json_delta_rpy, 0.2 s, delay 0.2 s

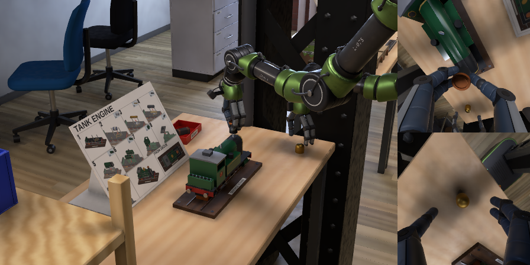R 473 -299 909, -11 8 -99, -78 62 14, 97, tips 0 -57 145, 12 56 147, -12 57 147. L 616 -54 1023, -11 9 -99, 80 -59 -14, 17, tips 0 17 144, 12 -17 146, -12 -17 146. Base. Camera -82 1416 1756, 44 -79 -42, -88 -48 -2

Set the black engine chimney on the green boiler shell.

{"right": {"grip": 0.46, "thumb": {"thumb_x": 0.0, "thumb_y": 8.6, "thumb_z": 0.0}, "index": {"index_x": 0.0, "index_y": -7.7, "index_z": -0.2}, "middle": {"middle_x": 0.0, "middle_y": -7.8, "middle_z": 0.0}}, "left": {"position": {"x": -0.3, "y": -0.2, "z": -5.0}, "grip": 0.02}}
